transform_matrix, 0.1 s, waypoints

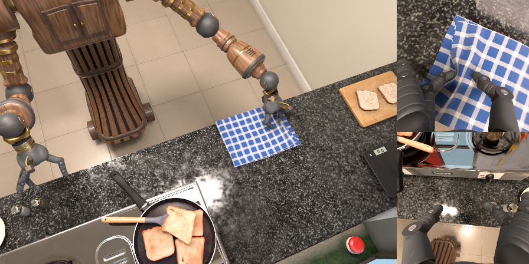R 595 -261 201, 59 8 -81, 14 -99 0, 80, tips 0 -49 145, 23 103 129, 0 48 147, -23 103 129. L 626 664 20, 51 15 -85, 34 -94 3, 32, tips 0 28 145, 23 -98 133, 0 -22 147, -23 -102 130. Camera 976 54 1257, -32 20 -93, 37 93 7
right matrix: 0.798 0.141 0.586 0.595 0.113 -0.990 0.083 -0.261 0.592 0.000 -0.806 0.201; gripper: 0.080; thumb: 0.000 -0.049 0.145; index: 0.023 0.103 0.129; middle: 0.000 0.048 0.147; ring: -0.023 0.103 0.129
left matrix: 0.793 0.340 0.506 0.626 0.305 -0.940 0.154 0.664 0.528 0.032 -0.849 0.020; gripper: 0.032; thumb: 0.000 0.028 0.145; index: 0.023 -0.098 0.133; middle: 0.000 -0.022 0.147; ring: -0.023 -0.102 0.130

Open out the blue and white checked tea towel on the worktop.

right matrix: 0.798 0.142 0.585 0.596 0.115 -0.990 0.085 -0.262 0.591 0.000 -0.806 0.200; thumb: 0.000 -0.050 0.145
left matrix: 0.794 0.345 0.501 0.628 0.306 -0.938 0.162 0.664 0.526 0.024 -0.850 0.020; gripper: 0.021; thumb: 0.000 0.022 0.145; index: 0.023 -0.103 0.128; middle: 0.000 -0.016 0.147; ring: -0.023 -0.103 0.128
